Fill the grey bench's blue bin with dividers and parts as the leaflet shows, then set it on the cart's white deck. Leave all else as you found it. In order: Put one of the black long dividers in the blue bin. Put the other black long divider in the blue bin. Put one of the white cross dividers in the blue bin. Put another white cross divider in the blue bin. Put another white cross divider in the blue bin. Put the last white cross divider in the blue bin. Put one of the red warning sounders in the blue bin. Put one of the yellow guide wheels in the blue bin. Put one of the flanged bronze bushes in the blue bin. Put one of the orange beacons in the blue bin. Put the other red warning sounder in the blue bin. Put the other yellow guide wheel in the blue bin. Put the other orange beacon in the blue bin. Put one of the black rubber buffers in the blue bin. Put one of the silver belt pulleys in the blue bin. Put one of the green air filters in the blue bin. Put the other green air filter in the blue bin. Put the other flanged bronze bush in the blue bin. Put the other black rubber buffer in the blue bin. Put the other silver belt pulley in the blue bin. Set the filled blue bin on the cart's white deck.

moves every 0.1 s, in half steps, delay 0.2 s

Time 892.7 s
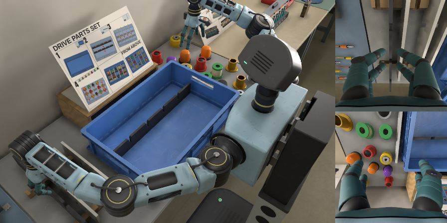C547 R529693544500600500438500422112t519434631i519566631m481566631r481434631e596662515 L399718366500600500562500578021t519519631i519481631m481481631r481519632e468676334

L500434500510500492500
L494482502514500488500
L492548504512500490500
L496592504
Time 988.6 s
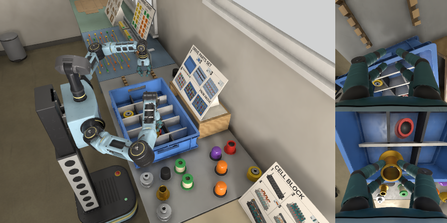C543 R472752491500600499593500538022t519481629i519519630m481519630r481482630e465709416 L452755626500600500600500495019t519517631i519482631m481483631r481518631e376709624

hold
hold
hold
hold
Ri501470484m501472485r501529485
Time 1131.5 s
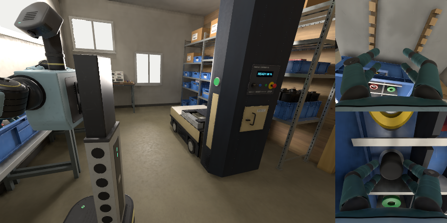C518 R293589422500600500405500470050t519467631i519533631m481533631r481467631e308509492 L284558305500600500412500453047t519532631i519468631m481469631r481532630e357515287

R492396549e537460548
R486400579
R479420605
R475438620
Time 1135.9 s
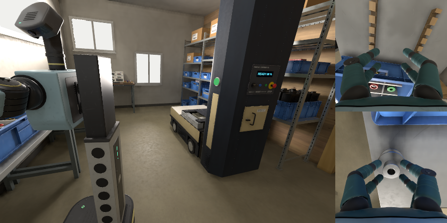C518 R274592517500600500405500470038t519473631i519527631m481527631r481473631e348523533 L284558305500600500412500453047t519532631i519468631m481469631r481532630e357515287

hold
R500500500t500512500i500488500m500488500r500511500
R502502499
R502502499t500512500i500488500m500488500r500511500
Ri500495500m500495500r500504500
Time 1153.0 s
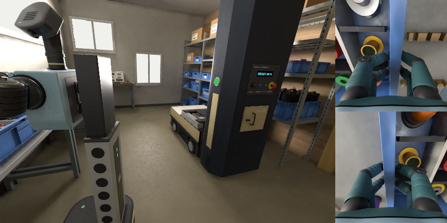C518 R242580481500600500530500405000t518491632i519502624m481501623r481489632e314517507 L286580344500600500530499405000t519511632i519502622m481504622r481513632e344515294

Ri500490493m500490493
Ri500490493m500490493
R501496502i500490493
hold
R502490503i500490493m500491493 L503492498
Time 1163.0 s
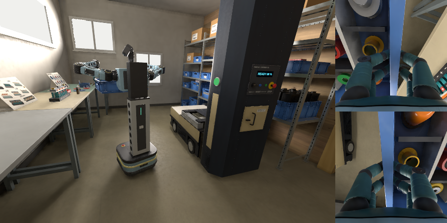C518 R416552766502600499416501446000t519491632i519502625m481502625r481490631e487509739 L294552689501600498415500447000t519512630i519499625m481499625r481511632e288511613

Rt499508496r500510497 Lt500496502r500496499 B543466461
Rt501509496r500511495 Lt500494502r500494498 B540469465
Lt500493502r500492498 B536472468
Lt500489499r500490496 B532476472
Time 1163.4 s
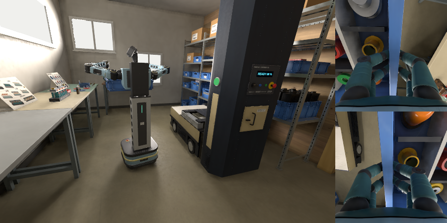C518 R436552791501600499409501458000t517490631i519502625m481502625r481490632e504509755 L306552730500600498409500459000t518510631i519498626m481498626r481510632e290511656

Rt501502500r500501499 Lt500488495r500488495 B527480476
Rt501503500r500502498 Lt500491495 B522483480
Rt501505499r500503497 B517487485
Rt501508498r500506497 B513491489
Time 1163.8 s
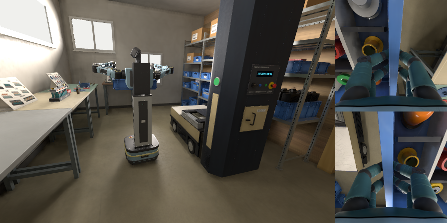C518 R452552806501600499406500466000t518490631i519502625m481502625r481490632e516509764 L316552757500600498406499467000t518509635i519497626m481498626r481510632e294511684

Rt500511496r500509496 B507495494
Rt499512495r500511496 B503498498
B503501497
B508503494
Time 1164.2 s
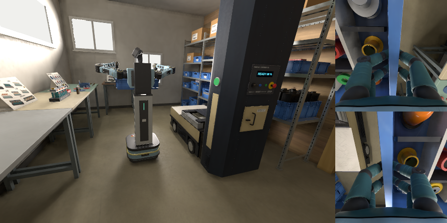C518 R458552812501600499405500469000t519490632i519502625m481501625r481489631e521509768 L322552768500600498405499470000t518509633i519497626m481498626r481509632e296511696

B513504490
Rt500501499r500502499 B518505486
Rt500502498r500504499 Lt500499496r500497498 B522506482
Rr500506498 Lt500501497r500496497 B526507478
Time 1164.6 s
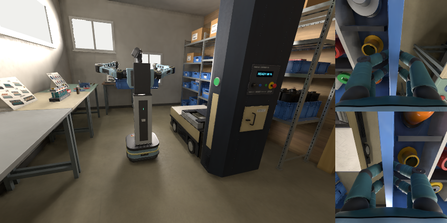C518 R458551814501600499404501471000t518491632i519502625m481502625r481490632e519509770 L321551773500600498404500472000t519509633i519497626m481498626r481510632e293511704

R503478491503500501500t501506496r500509497 Lt500502497r500495497 B531508475
Rt501509495r500511496 Lt500497496r500492496 B535510472
Rt501511495 Lt500493496r500489495 B538511468
Lt500489497 B542511465
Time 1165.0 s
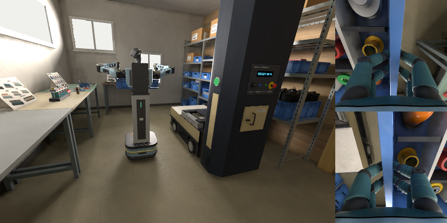C518 R460552822501600499402501478000t519490631i519502625m481502625r481490632e518509774 L320552791500600499402500479000t519512631i519499625m481499625r481512632e288511726

B546512463
Rt499502501r500502499 Lt500496502r500496500 B549513461
Rt498503501r500504498 Lt500494501r500493499 B551513458
Rt497504501r500505497 Lt500491501r500492499 B554514456
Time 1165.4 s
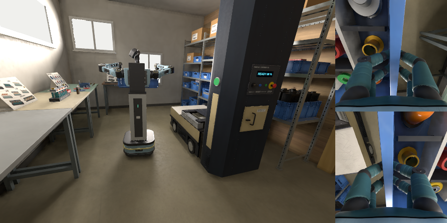C518 R464552832501600499401501487000t519491631i519502625m481502625r481490632e517509778 L321552814500600498401500488000t519511631i519498625m481499625r481511631e284511749

Rt498507498r500507496 Lt500488498r500490497 B556514454
Rt499509496r500509496 Lt500486495r500488495 B558514453
R503480493t501511494r500511495 Lt500487493 B559515452
B560516451
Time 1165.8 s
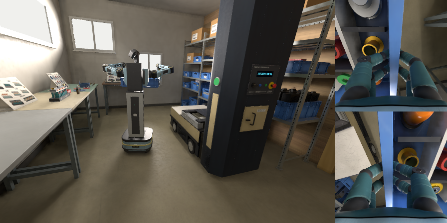C518 R472552848501600499400501502000t517490633i519502625m481502625r481490632e517509788 L328552852500600498400500503000t518510634i519497626m481498626r481510633e281511798

B561515451
Rt502502498r500503499 B561515451
Rt502503498r500505499 B561515451
Rr500507498 B561515451
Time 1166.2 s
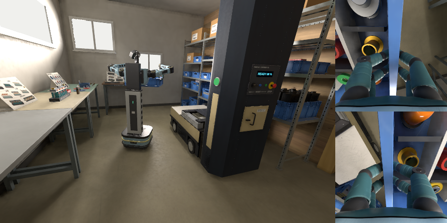C518 R480552861501600499401501515000t518491632i519502625m481502625r481490631e517509794 L338552884500600498401500517000t518509633i519497626m481497626r481510632e284511831

Rt502507497r500509498 B560515451
Rt501509496r500510497 B558515452
Rt500512495r500511496 B556515454
B555514456
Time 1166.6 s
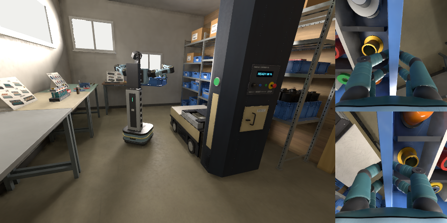C518 R493552874500600499405501530000t520489632i519502625m481502625r481489632e518509802 L356552918499600499405500531000t518508633i519497626m481497626r481509632e294511874

B553513458
Rt498503499r500504497 B550513459
Rt497504499 B546512461
Rt496505499 B543512464
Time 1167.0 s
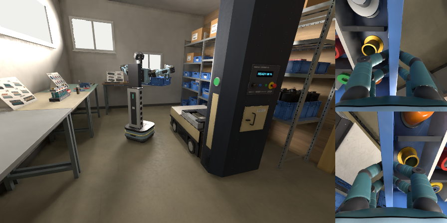C518 R505552885500600499410501543000t520491631i519502625m481502625r481490632e521509810 L375552947499600499410500544000t518508633i519497626m481497626r481509632e308511911

Rt497508498r500507497 B540511468
Rt499511497r500510496 B537510471
Rt502513495r500512496 B532509474
B528508477
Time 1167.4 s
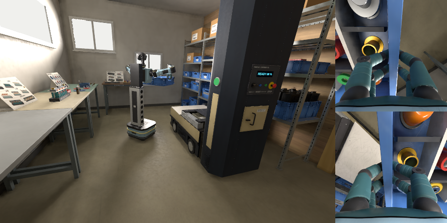C518 R516552891500600499415501552000t516489632i519502625m481502625r481489632e523509815 L394552967499600499415500553000t518508633i519497626m481497626r481509632e323511940

B524506480
Rt502502497r500503499 B519505484
Rt502503496r500504498 B514504488
Rt503503495r500506497 B510503492
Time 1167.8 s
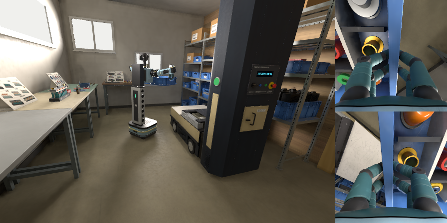C518 R524552896500600499419501559000t518491632i519503625m481502625r481490632e526509819 L408552981499600499420500560000t518509633i519497626m481497626r481509632e336511960

Rt502507495r500509496 B506502496
Rt501510495r500511495 B503502497
Rt499513497r500512495 B503507493
B507514485
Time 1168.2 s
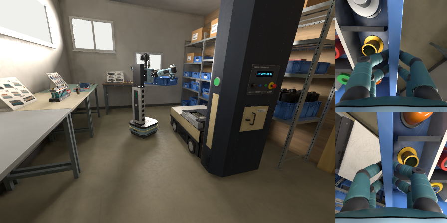C518 R527552897500600499421500561000t521489630i519502625m481501625r481489632e526509820 L413552984499600499421500562000t518508633i519497626m481497626r481509632e339511964

B512522477
B517528469
B521535462
B524541456
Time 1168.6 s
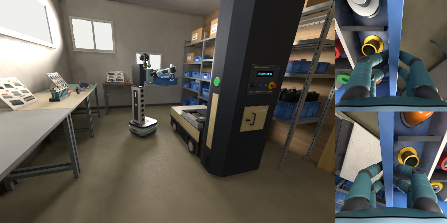C518 R526552896499600499424500565000t520491631i519503625m481502625r481490632e520509822 L416551990499600499425499566000t519508633i519497626m481497626r481509632e343511977

B528546450
B531549445
B533553440
B535556437
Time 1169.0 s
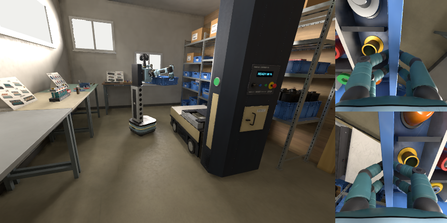C518 R523552900500600499434501575000t520491631i519503625m481502625r481490632e506509826 L428551999499600499435500576000t519509633i519497626m481497626r481509632e355511999

B536558435
B537559435
B537559435
B536558435
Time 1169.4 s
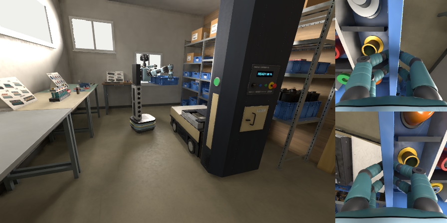C518 R521552903499600499449501586000t520491632i519503625m481503625r481490632e489509834 L448552999499600499450500587000t518509633i519497626m481497626r481509632e376511999

B535556437
B534554440
B531551444
B528546449
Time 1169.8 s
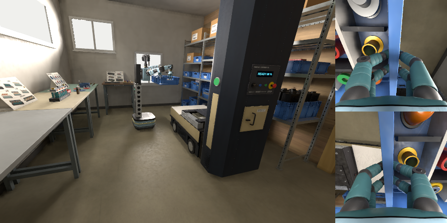C518 R519552908499600499467501594000t520491632i519503625m481503625r481490632e475509846 L472552999499600500468500595000t518509633i519497626m481497626r481509632e403511999

B525541454
B521536461
Lt500499497r500498498 B517530468
Lt500499496 B513523475
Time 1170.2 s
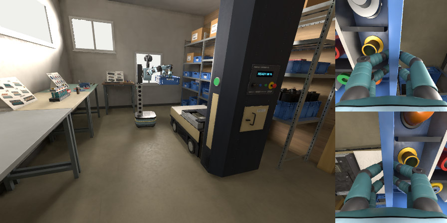C518 R518552912499600499482501598000t520491632i519503625m481503625r481490632e466509856 L493552999499600500483500599000t518509633i519497626m481497626r481509632e427511999

Lt500500496 B509516482
Lt500495495r500494497 B505508491
Lt500491496r500490496 B503504495
Lt500487496r500488495 B504507491
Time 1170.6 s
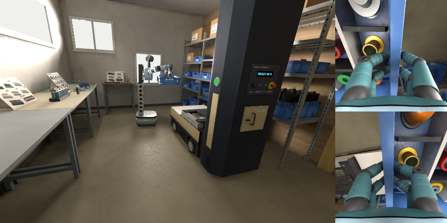C518 R518552913499600499488501599000t520491631i519503625m481503625r481491631e463509860 L502552999499600500489500599000t519512631i519499625m481499625r481512632e436511999

B508516481
B513524471
Lt500495501r500495499 B518532462
Lt500494501r500493498 B522539453
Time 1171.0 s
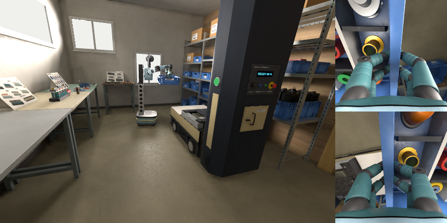C518 R517552912499600500491500600000t520491631i519503625m481503625r481491631e461509862 L505551999499600500493499600000t519510631i519498625m481499625r481511632e442511999

Lt500491500r500491497 B526545445
Lt500488497r500490496 B529549439
Rt498501499r500502499 Lt500486495r500489496 B532553434
Rt498502499r500503499 Lt500486493r500488495 B534556431
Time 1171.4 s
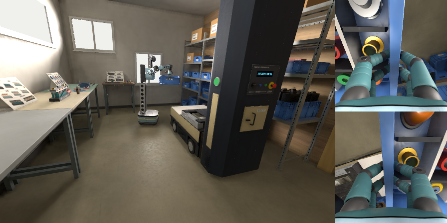C518 R516552915499600499508501600000t520491632i519503625m481503625r481491631e451509876 L528552999498600500509500600000t519510634i519497626m481498625r481511632e476511999

Rt497503498r500504498 B535558428
Rt498507497r500508497 B536558427
Rt499509496r500511495 Lt500499498r500498499 B536558428
Rt501512495r500512495 Lt500499496r500497498 B534556431
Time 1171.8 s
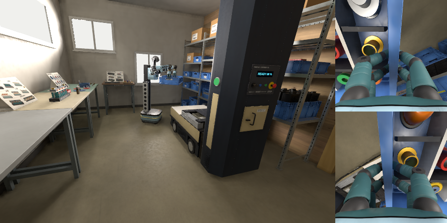C518 R514552917499600500526501597000t518489632i519502625m481502625r481489632e444509888 L552552999498600501527500596000t519508633i519497626m481497626r481510632e506511999

Lt500500496r500495497 B532553434
Lt500497495r500492496 B529549439
Rt501502500r500502499 Lt500492495r500489495 B526544446
Rt502503500r500503499 Lt500488496r500488495 B522538453
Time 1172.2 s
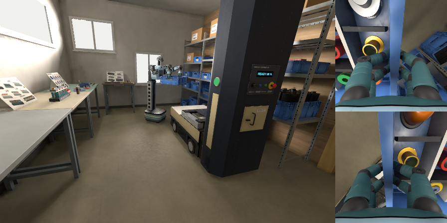C518 R514552920499600500546501589000t518491631i519503625m481503625r481490632e438509907 L580552999499600501547500588000t519512631i519498625m481499625r481512632e548511999

Rt502504499r500505498 B518532461
Rt502507498r500508497 B513524470
Rt501509496r500510496 Lt500495501r500495499 B509516481
Rt499511495r500512495 Lt500493502r500493499 B504508491
